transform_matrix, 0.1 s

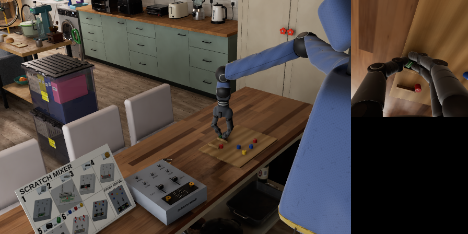R 844 -477 32, 1 1 -100, -97 -26 -1, 2, tips 0 -14 175, 15 6 176, -15 15 178. Base. Camera -265 1044 1087, 62 -64 -45, -73 -68 -5
matrix: 0.257 -0.966 0.011 0.844 -0.966 -0.256 0.012 -0.477 -0.009 -0.013 -1.000 0.032; gripper: 0.002; thumb: 0.000 -0.014 0.175; index: 0.015 0.006 0.176; middle: -0.015 0.015 0.178
base: 0.000 0.000 0.000

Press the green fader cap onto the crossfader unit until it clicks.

matrix: 0.257 -0.966 0.022 0.845 -0.966 -0.256 0.016 -0.477 -0.010 -0.026 -1.000 0.055; gripper: 0.000; thumb: 0.000 -0.008 0.173; middle: -0.015 0.008 0.175
